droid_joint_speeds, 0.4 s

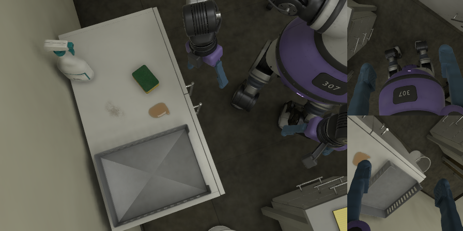R joints -5 102 29 113 -59 91 -135, 376 -388 290, 13 27 -95, 22 93 29, 100. L joints 107 -4 -75 71 -78 108 -101, 439 -75 311, 0 0 -100, 0 -100 0, 100. Torso joints 179. Camera 683 -347 1046, -20 -9 -98, -44 90 0

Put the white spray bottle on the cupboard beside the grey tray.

[-0.60, -0.55, 0.43, -0.20, 0.09, -0.85, 0.91, 0.00, 0.00, 0.00, 0.00, 0.00, 0.00, 0.00, 0.00, 0.00, -0.001]
